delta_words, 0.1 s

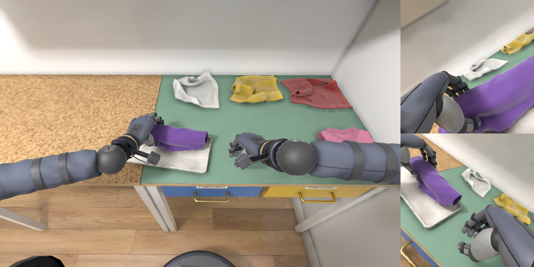R 108 513 304, -22 97 3, -25 -9 97, 17, tips 15 31 125, 21 63 126, 4 63 125, -13 63 122, -27 65 110. L -146 530 419, 23 86 46, -15 50 -85, 52, tips 17 -12 124, 21 -79 125, 4 -79 126, -13 -78 122, -28 -73 109. Base. Head 5 52. Camera 1400, 0 79 62, 100 0 0

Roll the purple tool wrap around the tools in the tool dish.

R right 0 close 1t500500500i500499500m500500500r500500500 L up 2 tipaway 3 ccw 1 close 15t501464491i499519497m500512497r501505499l500499500 B500500500
